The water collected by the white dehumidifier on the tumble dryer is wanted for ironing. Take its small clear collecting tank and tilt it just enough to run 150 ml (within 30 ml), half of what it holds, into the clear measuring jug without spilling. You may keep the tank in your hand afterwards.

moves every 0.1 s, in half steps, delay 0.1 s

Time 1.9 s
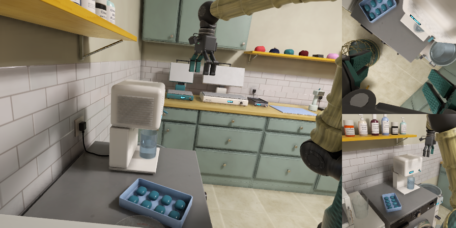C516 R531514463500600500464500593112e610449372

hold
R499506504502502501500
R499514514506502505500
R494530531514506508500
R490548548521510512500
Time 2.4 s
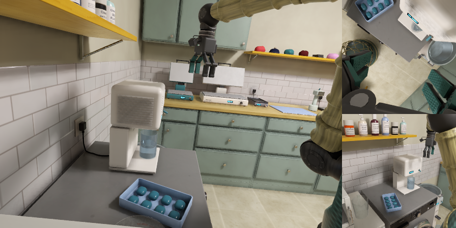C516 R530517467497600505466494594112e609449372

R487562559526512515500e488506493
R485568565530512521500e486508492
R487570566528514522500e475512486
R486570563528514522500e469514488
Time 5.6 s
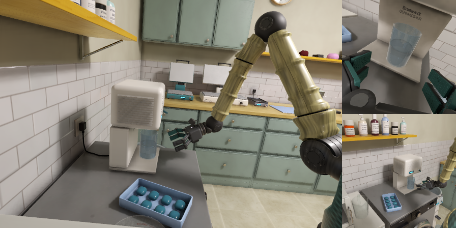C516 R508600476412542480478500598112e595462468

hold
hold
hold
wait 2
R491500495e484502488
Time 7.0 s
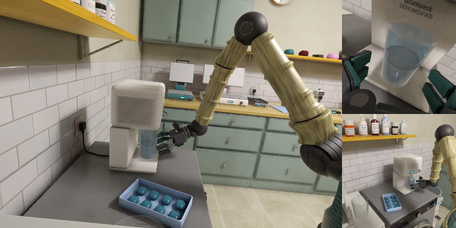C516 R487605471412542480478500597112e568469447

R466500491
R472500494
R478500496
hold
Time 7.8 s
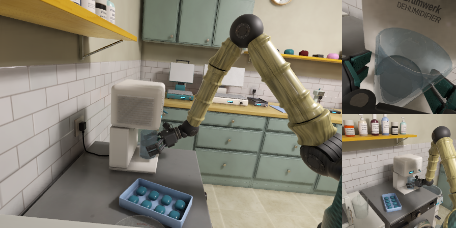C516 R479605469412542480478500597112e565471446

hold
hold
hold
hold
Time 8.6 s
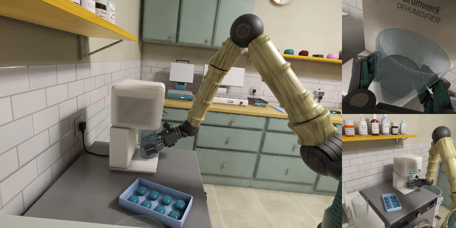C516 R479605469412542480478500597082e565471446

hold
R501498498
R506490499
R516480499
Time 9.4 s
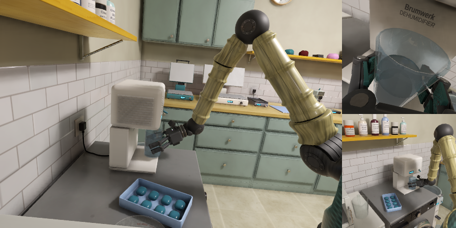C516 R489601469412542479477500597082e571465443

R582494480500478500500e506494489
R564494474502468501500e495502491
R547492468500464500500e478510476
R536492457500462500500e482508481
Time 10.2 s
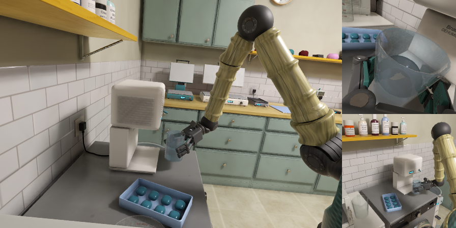C516 R512598454430542443437500578082e569465436

R508472412500462500500
R502466403500464500500
R493462398500470500500
R484460397500476503500
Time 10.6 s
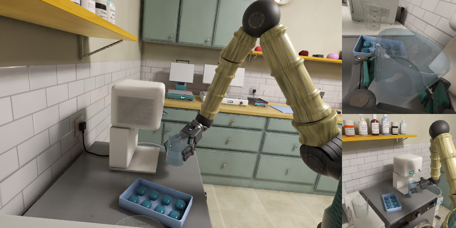C516 R512592435447543427419500558082e571461425

R477458399501482506500
R471458401504488508500
R463460401506494512500
R458464404507498513500
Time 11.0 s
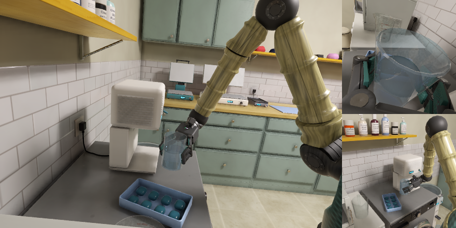C516 R507584413454542422413496548082e577457409

R454466406508500516500
R448470407509500517500
R444472409509500517500
R443474407508500516500
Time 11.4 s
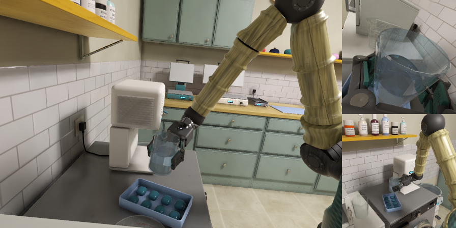C516 R496578393450542424414482547082e582455392

R442476409508502516500
R438478411508502516500
R438482411508500516500
R436484412508500516500e501514453
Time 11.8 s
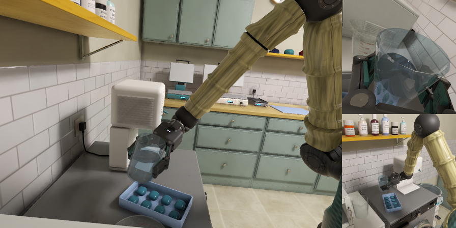C516 R483573373445540427417470546082e583458377

R439484419507500513500e499514459
R446484430506500512500
R459488448505502509500
R475494468504502505500
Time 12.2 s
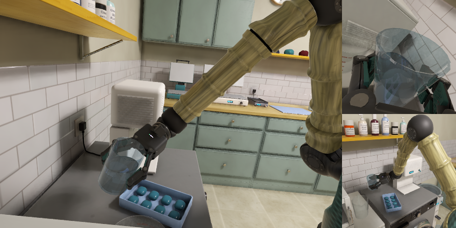C516 R471571356442539429419460544082e583461369

R490496487
R497496498500500503500
R500496500
hold
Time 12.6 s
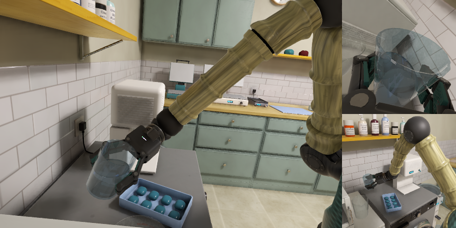C516 R468571354441538429421458544082e583462367

R501498498
R504496485504500508500
R506494469509500517500e516498482
R508494453515500527500e522492494
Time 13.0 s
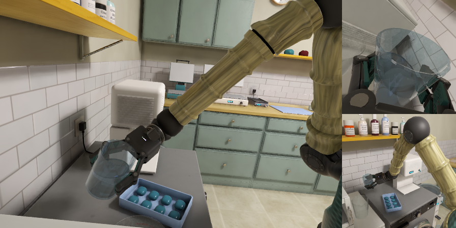C516 R468571352439537430422453543082e584462365

R509492449518500532500e523490500
R508494451518500532500e518492496
R507492452518500532500e514494495
R508494461518500532500e508498496
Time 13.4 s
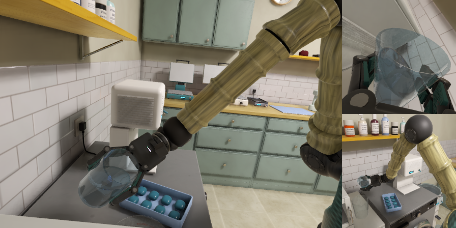C516 R470569341431531435436432535082e588461363

R506494472518500532500e501500498
R504496485515498529500e495500506
R501498496513498523500e490502513
R500498500509500517500e490500513
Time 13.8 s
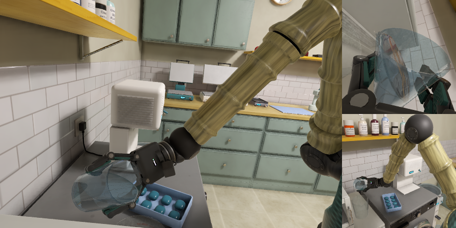C516 R471569335425522438454415525082e588461364

R502496501506500512500e492498514
R503498500504500508500e493498515
R501500498504500505500e493498515
R500498500504500505500e496500505
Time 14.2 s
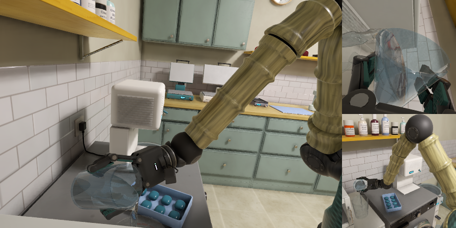C516 R471569335423518439461410522082e586460367

R502498501504500505500
R503498500504500505500
R501498498504500505500
R500498500502500507500e496502499
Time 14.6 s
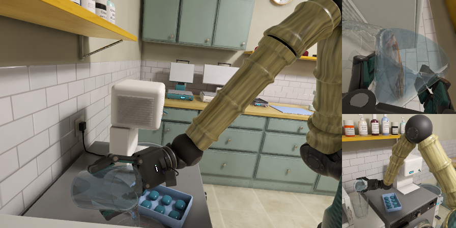C516 R471569335422517439465408519082e586461365

R503498500502500507500e492498514
R503500500504500505500e491496518
R501498498504500505500e492498517
R501498498504500505500e495502506
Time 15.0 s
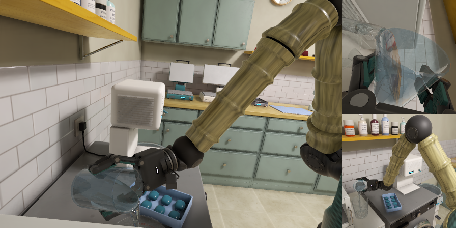C516 R471569335421515440469406517082e584461368

R501498498504500505500
R503498500504500505500
R503498500502500507500
R501500498502500507500
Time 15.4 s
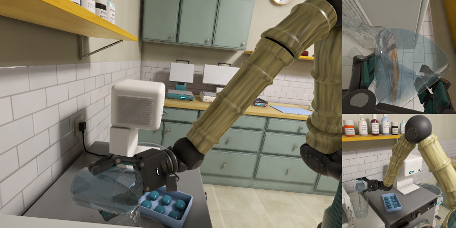C516 R471569335421513440473405515082e585461366

R501502498504500505500
R501500498504500505500
R503498500500500500500
R499498502493500487500
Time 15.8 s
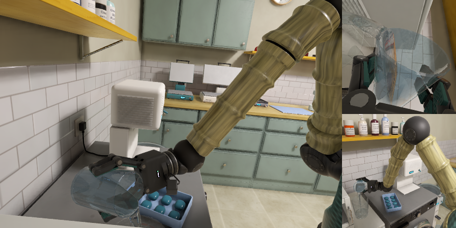C516 R471569335420511440477404513082e585462364

R498496503485500473500
R498496503482500468500
R500496503481500465500e498480564
R500500503481498465500
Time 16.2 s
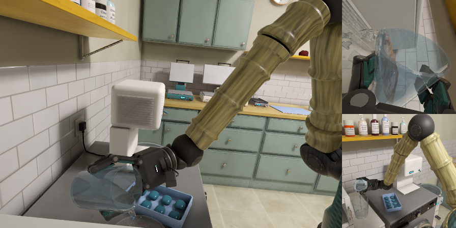C516 R471568335423520439459412524082e584458377

R501500506481498465500e487486581
R499500517481500465500
R498500522483500466500
R499502524482500468500
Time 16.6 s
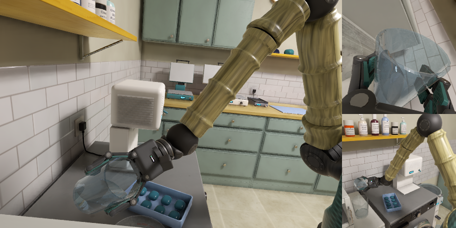C516 R470569338430530435437430535082e581455397

R497504530480500467500
R497504533481500465500
R497504533481498465500
R498504532481498465500
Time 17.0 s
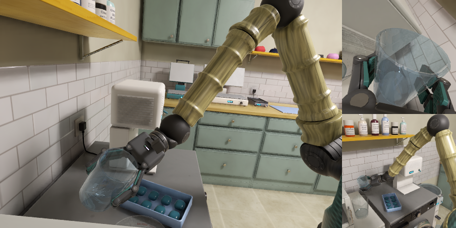C516 R470570344439538430423454543082e575459427

R497502530480500467500e474552644
R498502529480500467500e478558632
R499502524481498465500e479562618
R498498519483500469500e485548582
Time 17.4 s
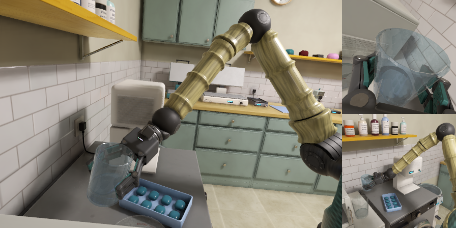C516 R469571351449541424414482548082e569471456

R499500514485500473500e494522534
R501500506491500485500
hold
hold
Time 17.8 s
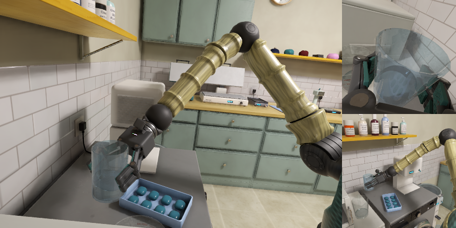C516 R468571353456542421412500548082e569474461

hold
R501498498
hold
hold
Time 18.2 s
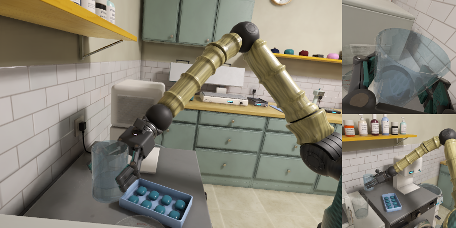C516 R468571353456542421413499548082e569474460

hold
hold
hold
hold
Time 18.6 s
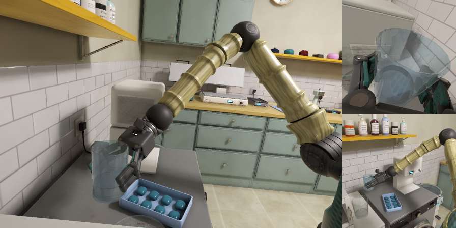C516 R468571353456542421413499548082e569474460

hold
hold
hold
hold
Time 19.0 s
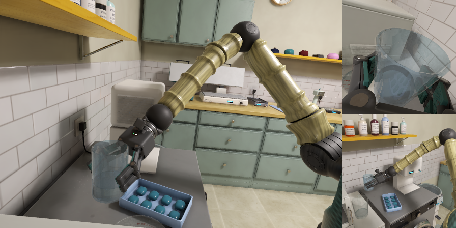C516 R468571353456542421413499548082e569474460

hold
hold
hold
hold
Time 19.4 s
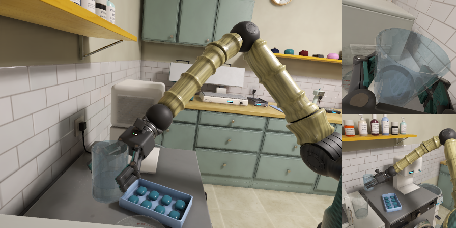C516 R468571353456542421413499548082e569474460

hold
hold
hold
hold
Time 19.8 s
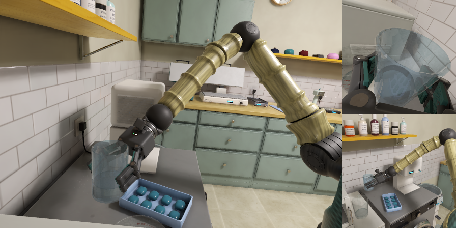C516 R468571353456542421413499548082e569474460

hold
hold
hold
hold
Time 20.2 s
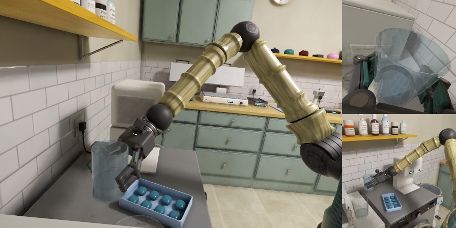C516 R468571353456542421413499548082e569474460

done
